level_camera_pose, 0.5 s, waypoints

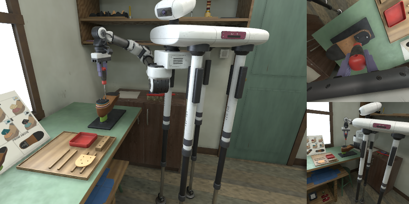R -295 197 1003, 0 100 2, -45 1 -89, 31. Base. Camera 521, 1 35 94, 100 -2 0
R426549501500600502455501411031 B500500500

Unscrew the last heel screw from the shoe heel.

R426547500499600500487500401022
